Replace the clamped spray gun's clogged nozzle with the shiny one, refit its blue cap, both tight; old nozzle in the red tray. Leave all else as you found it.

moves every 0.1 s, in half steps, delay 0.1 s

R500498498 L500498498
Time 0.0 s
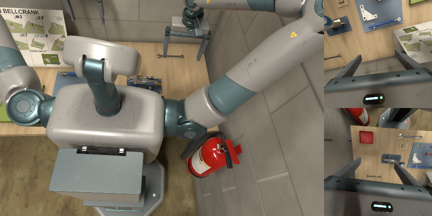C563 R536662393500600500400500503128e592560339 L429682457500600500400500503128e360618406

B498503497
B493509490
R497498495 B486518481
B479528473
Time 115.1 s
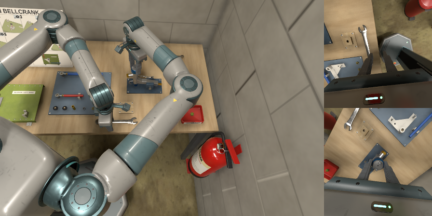C563 R487714412500600500442500581043e534647341 L463727341500600500506500400038e412648407

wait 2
R499498498500524500500
R499498498500550500500
R499498498500584500500
R499498498500610500500
R499498498500626500500
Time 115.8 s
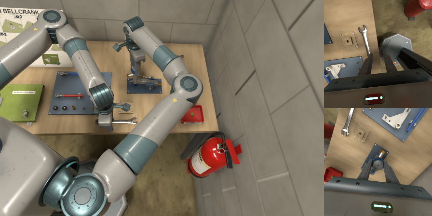C563 R487714412500600500469500595043e534647341 L463727341500600500506500400038e412648407

R499498498500632500500
R499498498500634500500
R499498498500636500500e495494503 Le500502502
R499498498500636500500
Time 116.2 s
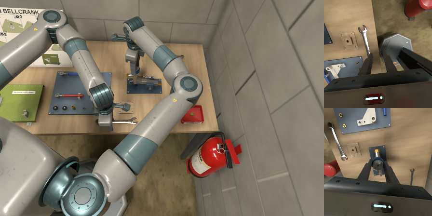C563 R487714412500600500542500591043e534647341 L463727341500600500506500400038e412648407

R499498498500636500500
R499498498500636500500
R499498498500636500500
R499498498500636500500
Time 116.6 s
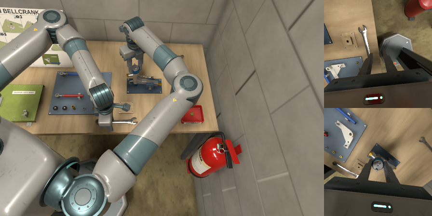C563 R487714412500600500593500536043e534646341 L463727341500600500506500400038e412648407

R499498498500636500500
R499498498500636500500
R499498498500636500500
R499498498500636500500
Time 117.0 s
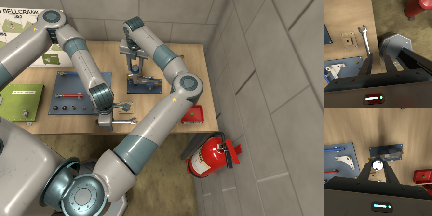C563 R487714412500600500592500461042e534646341 L463727341500600500506500400038e412648407

R499498498500636500500
R499498498500636500500
R499498498500632500500
R499498498500608500500
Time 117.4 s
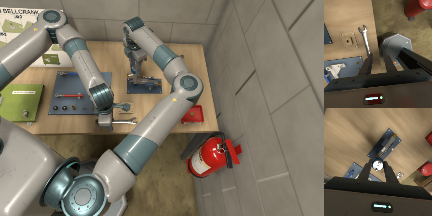C563 R487714412500600500541500409044e534645341 L463727341500600500506500400038e412648407

R500498498500578500490
R499498498500546500490
R499498498500522500490
hold
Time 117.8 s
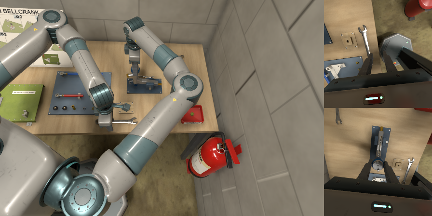C563 R487714412500600500500500400043e534645341 L463727341500600500506500400038e412648407

hold
hold
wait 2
R499498498500504500519
hold
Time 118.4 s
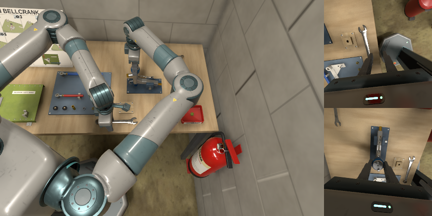C563 R487714412500600500499500400042e534645341 L463727341500600500506500400038e412648407

hold
hold
R498494500
R498490500
R498482500
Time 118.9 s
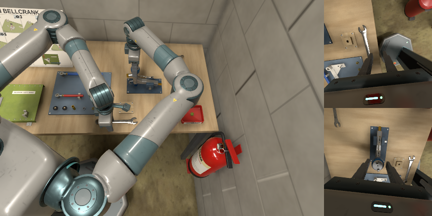C563 R487714412499600500498500400061e534645341 L463727341500600500506500400038e412648407

R499470498
R499458498
R501446496e495468503
R508440492e501462496
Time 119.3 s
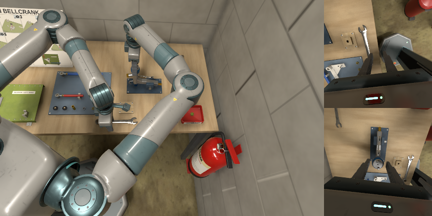C563 R487709412499600500497500400061e534642340 L463727341500600500506500400038e412648407

R523438483
R544440472
R565442461
R580448454
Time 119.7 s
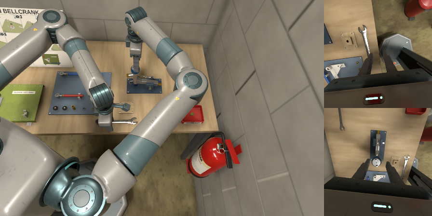C563 R492699409500600500497500400061e538636336 L463728341500600500506500400038e412648407

R582454452
R570464458499500498500
R551474467
R530484479
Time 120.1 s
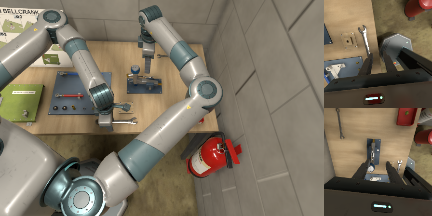C563 R505692402500600500498500400061e546633327 L463727341500600500506500400038e412648407

hold
hold
R500498498500500500500
hold
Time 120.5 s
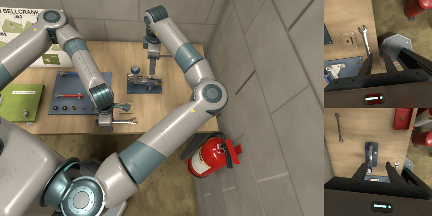C563 R508691400500600500498500400061e547632326 L463728341500600500506500400038e412648407

hold
R496498499
hold
hold
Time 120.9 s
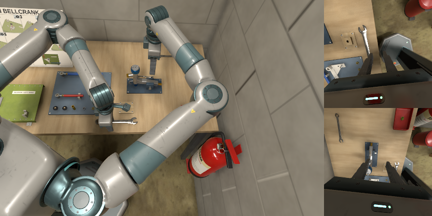C563 R508691400500600500497500400061e547633326 L463727341500600500506500400038e412648407

hold
hold
hold
hold
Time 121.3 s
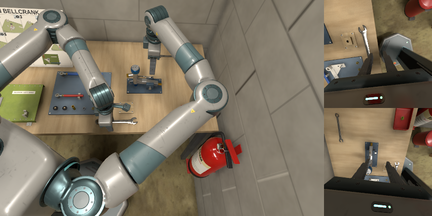C563 R508691400500600500497500400061e547633326 L463727341500600500506500400038e412648407

hold
hold
hold
hold
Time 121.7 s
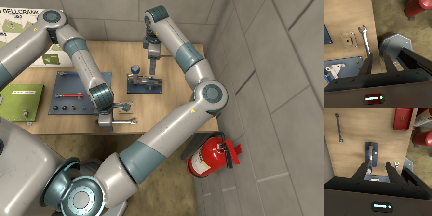C563 R508691400500600500497500400061e547633326 L463727341500600500506500400038e412648407

done
